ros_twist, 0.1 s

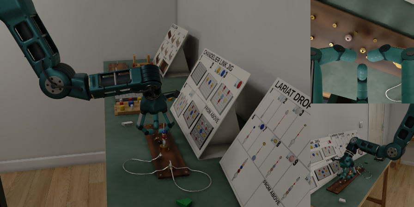R 494 39 34, 8 8 -99, -17 -98 -10, 20, tips 0 -19 136, 16 9 137, -16 9 136. Camera 344 -913 505, 14 92 -35, 99 -16 -2

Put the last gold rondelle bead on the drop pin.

twist: {linear: {x: 0.000, y: -0.002, z: -0.005}, angular: {x: 0.00, y: 0.00, z: 0.00}}
gripper: {position: 0.021}
thumb: {thumb_x: 0.000, thumb_y: 0.000, thumb_z: 0.000}
index: {index_x: 0.000, index_y: 0.000, index_z: 0.000}
middle: {middle_x: 0.000, middle_y: 0.000, middle_z: 0.000}
